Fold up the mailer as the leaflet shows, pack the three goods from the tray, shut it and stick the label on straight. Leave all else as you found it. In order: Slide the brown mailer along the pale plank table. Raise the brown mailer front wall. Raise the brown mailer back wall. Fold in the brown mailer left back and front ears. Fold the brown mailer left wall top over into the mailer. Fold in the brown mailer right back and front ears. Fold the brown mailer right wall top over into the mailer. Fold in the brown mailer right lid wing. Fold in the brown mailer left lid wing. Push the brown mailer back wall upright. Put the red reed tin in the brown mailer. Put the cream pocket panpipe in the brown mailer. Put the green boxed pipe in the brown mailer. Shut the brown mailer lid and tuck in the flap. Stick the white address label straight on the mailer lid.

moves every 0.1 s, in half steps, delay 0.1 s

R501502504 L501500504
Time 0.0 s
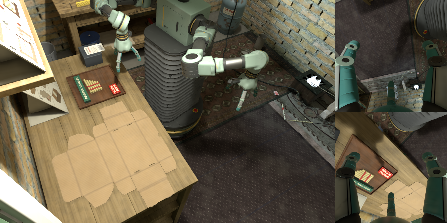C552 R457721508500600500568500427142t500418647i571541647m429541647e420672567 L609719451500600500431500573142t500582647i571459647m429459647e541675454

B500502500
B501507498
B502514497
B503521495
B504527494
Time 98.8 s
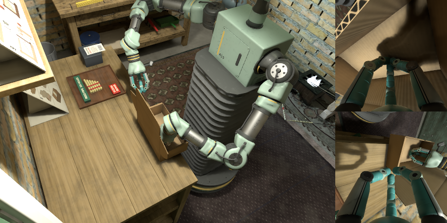C552 R484727461529578444501441419005t500491647i510506647m491505647e486658555 L515757406487596523546526415000t500503645i506495646m495495647e585713363

R443486524466538458500t500504500i495497499m505498499
R420488488473530461500t500501499i498499499m503499498
R398492457477524465500t500505498i494497497m507496496e477552449
R389494440479522466500e468568424
R423498433484518474500t500505498e477570430
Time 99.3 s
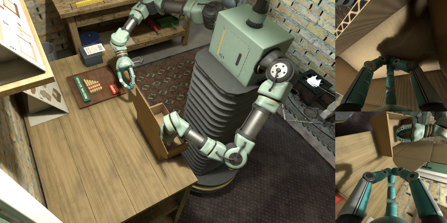C552 R467723461532554422463431437000t500493647i507504647m494504647e490666560 L515757406487596523546526415000t500503645i506495646m495495647e585713364

R477500428492512485500e487556449
R524500422e496542466
R546500419e498538470
R551500439e502526484
R549500473e509514505
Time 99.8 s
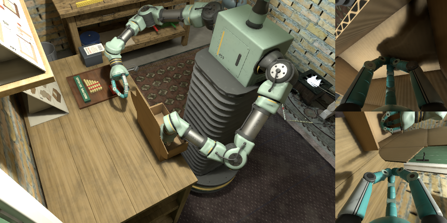C552 R465723445532547418453432443000t500494647i507504647m494504647e487678549 L515757406487596523546526415000t500503645i506495646m495495647e585713363

R547500506t500504498e514500526
R547500520e515492534
R549502520t500508496i490494494m511493494
R552500513t500516490i480488485m521487484
R553500505t500524484i471483475m530482474
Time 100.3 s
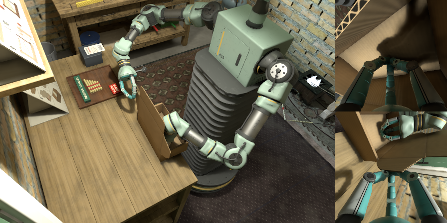C552 R475723446531547417453432444000t500494647i507504647m494504647e490679553 L515757406487597523546526415000t500503645i506495646m495495647e585713363

R555500501t500524484i471483475m530482473
R559500492500502500500t500521486i475485479m527484477
R564500480500506500500t500522485i473484477m529483475
R557502472500510500500t500523484i472483475m530482473
R543502472500514500500
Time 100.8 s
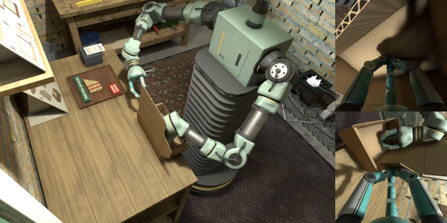C552 R487722445529547417452432445000t500495646i505504646m495504647e492678558 L515757406487597523546526415000t500503645i506495646m495495647e585713363

R527502474500518500500
R517502478500520500500
R515502478500520500500t500520487i476485480m527484478
R514504480500520500500t500514491i483490487m520489485
R516502480500520500500t500507496i491495494m512494493
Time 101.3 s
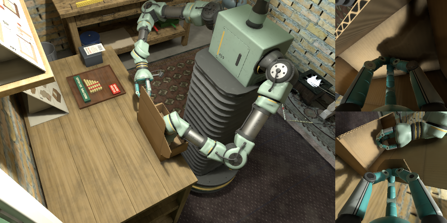C552 R492723440517548414444433451000t500495646i505504646m495504647e491676558 L515757406487597523546526415000t500503645i506495646m495495647e585713363

R517500478500520500500t500501498i498499498m504498497
R515498474498522500500
R508500471500528500500t500502498e519560491
R504502467500534500500
R501502464500542500500
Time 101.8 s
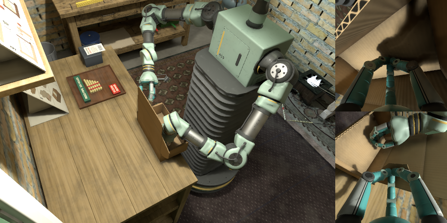C552 R494722435504548412437433461000t500493646i507504646m494504647e492680556 L515757406487596523546526415000t500503645i506495646m495495647e585713363

R490504455498550500500m505498498
R475502445498560502500
R467502450498556502500
R476502467500538500500
R486502486500520500500
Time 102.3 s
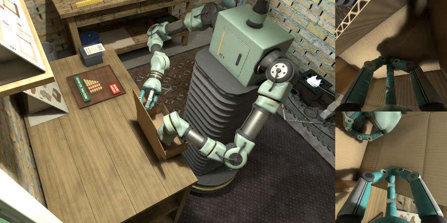C552 R491722425473547416428432486000t500493646i507504646m494504647e500703545 L515757406487596523546526415000t500503645i506495646m495495647e585713364

hold
hold
hold
hold
Re509516495
Re529536490
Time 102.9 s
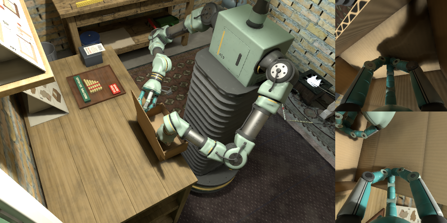C552 R489722425468547418427432490000t500492646i507504646m494504647e502708542 L515757406487596523546526415000t500503645i506495646m495495647e585713364

Rm504499498e547552486
Re554558481
Rt500502499e559560474
Re563560470
Re566560463
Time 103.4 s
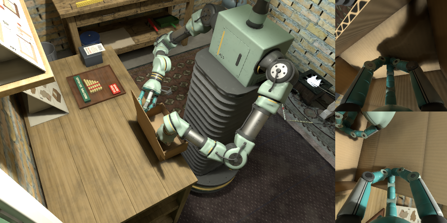C552 R489722425468547418427433490000t500492646i507504646m494504647e512718539 L515757406487596523546526415000t500503645i506495646m495495647e585713364

Re569558457
Re572556448
R505504505500496500500e561542460
R518504528500474500500e515500522
R529504553500452502500e463450589
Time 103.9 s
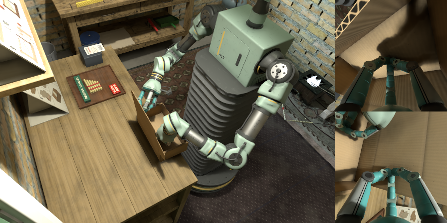C552 R489722425469547417427433489000t500492646i507504646m494504647e527730532 L515757406487596523546526415000t500503645i506495646m495495647e585713364

R521502572500434502500e420404627
R504502580500428500500e400374628
R477500584500432498500e405370603
R453498587500440498500e422386571 L506514499
R439496589500452498500t500503499e445414543 L508490497
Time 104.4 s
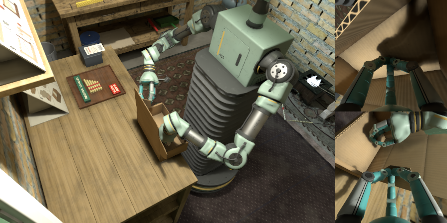C552 R493723438506548412439432459000t500492646i507504646m494504647e515713553 L515757406487596523546526415000t500503645i506495646m495495647e585713363

R441496586500460502500 L512460496
R480498567502460518500 L511430494
R524500545507454535500 L513414492i471518474
R558504529512450549500 L520416483502500502500
R569506521515448554500e479466507 L525422473506500501500e504452453
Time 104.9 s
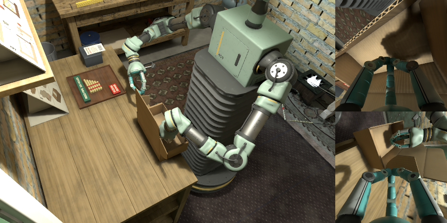C552 R486723454531551420461429441000t500493646i507505646m494504647e507700560 L516748405487597522546526415000t500504645i506495647m495495647e584707359

R571506521515448554500 L526428464508500503500
R571506521513448555500 L527434460508498503500
R569508521513448555500 L531450447510494503500t500480487i473517478m527518477
R570508513515450553500m505498498 L538468433510488503500t500487491i481512485m520513485
R572512477530464545500 L542482422512482502500t500493495i489507492m512508492
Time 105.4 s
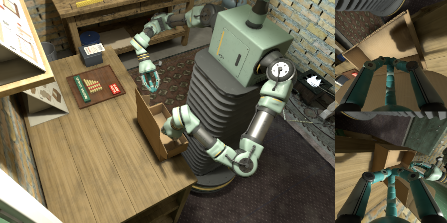C552 R500724460533571438517431429000t500493646i507505646m494504647e504695562 L521732398485595527547531417000t500504645i506495647m495495647e588698349

R568516433547480538500 L545488415516480502500t500500499i497502498m504503498e586486463
R563518397557494535500 L542490408531472502500e601494469
R554518386559500535500 L539490400547464502500e614500475
R534516389551500532500 L537490394559456504500e618500481
R513516397542500527500 L539486394563454506500e612500490
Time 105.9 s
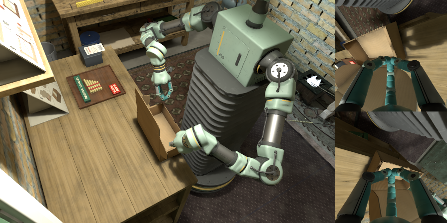C552 R514728448518594470545465418000t500493646i507505646m494505647e489695531 L530728381478589540560545434000t500507646i507495647m494495647e609696341

R497516402535500522500 L537484396564452508500
R490522407530502516500t500503498 L530486401561454506500
R477550414524502513500e518496379 L487490413555460503500
R468584427517500508500e538540418 L438494425546468500500
R471618451509500505500t500503499e553578459 L399494437540476499500
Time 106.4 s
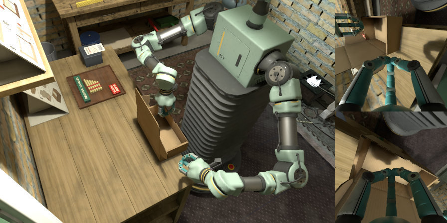C552 R514733426502600496548495412000t500493646i507505646m494505647e484687492 L535725359456563565572568483000t500507646i507495647m494495647e628697340

R483632474e559592486 L391496450536480497500
R493612491e551578501 L410496494524486497500
R502580500 L439498542
R504546503 L457498576
R504528503 L469500585
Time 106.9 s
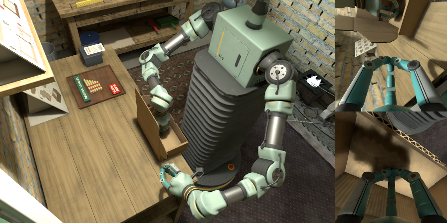C552 R510756419500600501548500412000t500493646i507505646m494505647e495703488 L515723352448547571573568509000t500507646i507495647m494495647e609699343

R503520506 L489500568
Rt500512493i485492491m515492490 L514502549
Rt500520488i475486482m525486481 L534502532
Rt500524484i471484476m529483475 L544500527
Rt500523485 L543500533
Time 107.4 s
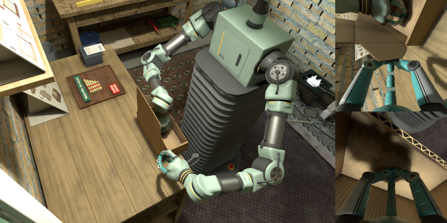C552 R510757419499600499548500412000t500494645i506504645m495504646e496704488 L514723365447547571573568509000t500507646i507495647m494495647e612703345

L537500538
Ri472484477 L534500544
Rt500523485 L531498548
Rm529482475 L524500559500496500500t500490494i486508491m514508490
L513500571500488500500t500483490i478513484m522513483
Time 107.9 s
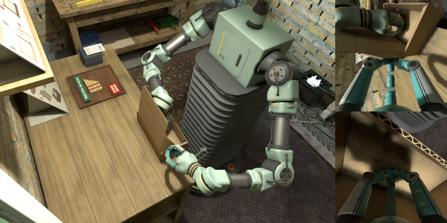C552 R510757419499600499548500412000t500495645i506503645m495504646e496704488 L522723372447547571573568509000t500507646i506495647m494495647e622704345

L496502577500470500500t500479486i474516478m528516476
L484502577500452500500t500477485i472517475m530517473e533540534
L474502564500446500500m530517474
L470498548502446502500m530518474
L466498537500450502500
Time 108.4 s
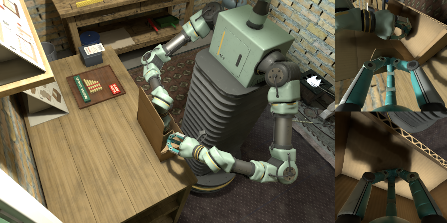C552 R510757419499600499548500412000t500495645i506503645m495504646e496704488 L521723386433548556570567526000t500504645i505495646m495496647e629711351

L463500529500450502500t500483490i478514483m524514482
L448502521500444502500t500490494i486509490m516509489
L437502512500440502500t500496498i494504496m508504495e437578601
L448502505500454502500t500499499i497502498m504502497e442560584
L470500500i497502498m504502498
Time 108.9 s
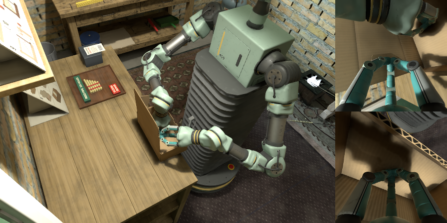C552 R510757419499600499548500412000t500495645i506503645m495504646e496704488 L512723391416547527554568550000t500506646i506495646m494496647e625724365

L490502497500490500500
hold
hold
L498502500
L514502500500512500500t500498499
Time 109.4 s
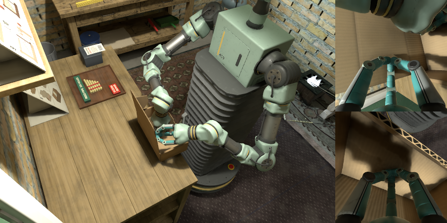C552 R510757419499600499548500412000t500495645i506503645m495504646e496704488 L508723390413547517548568556000t500507646i507495647m494496647e621728371

L544502500500532500500
L568502493500552500500
L570502479500562500500
L561502458500564500500
L548500435500560500500
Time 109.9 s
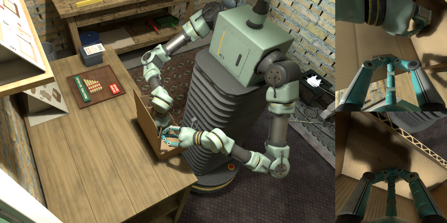C552 R510757419499600499548500412000t500495645i506503645m495504646e496704488 L517723390420547538560568542000t500507646i507495646m494496647e630717357

R503518506502496500500 L542498418500556500500
R498508496499470508500 L538496406502548500500m505502497
R492498487496442517500 L540496402500540502500
R487490479495420525500 L547496409491536507500
R483482474494418529500i472484476e503500492 L556496418477534513500
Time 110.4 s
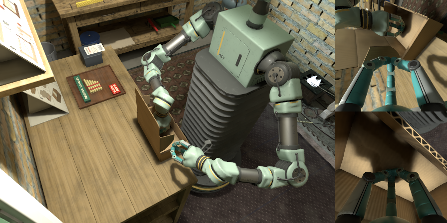C552 R509757418495600498560502420000t500495646i506503646m496504646e496704487 L527723374441548565572567516000t500507646i507495646m494495647e632700343

R478486467490440534500 L569496423466538519500t500497499
R467496462484470534500 L576496419461542523500i496502498
R459502463485490526500 L581498413457546524500
R451504468 L581500411457548524500
R452502472 L581500409455548524500
